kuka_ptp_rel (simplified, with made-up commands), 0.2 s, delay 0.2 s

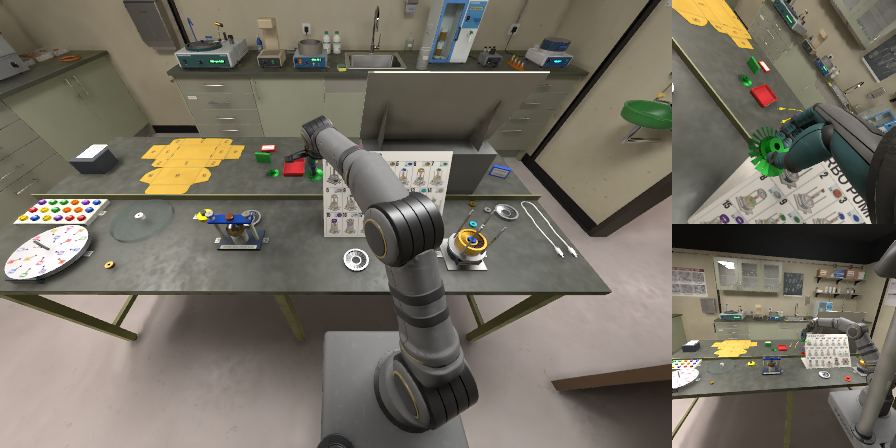R joints -23 32 2 66 -15 43 21, 609 233 249, 6 1 -100, 98 19 6, 17, tips 13 23 104, 18 54 106, 4 51 105. Torso joints 570. Base. Head 0 50. Camera 17 160 688, 64 0 -77, 0 -100 0

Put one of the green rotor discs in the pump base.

PTP_REL {A1 7.16, A2 -5.52, A3 1.42, A4 7.73, A5 5.98, A6 -2.56, A7 -9.05}
GRIP(2.8)
SET_middle({middle_x -0.2, middle_y 1.4, middle_z 0.2})
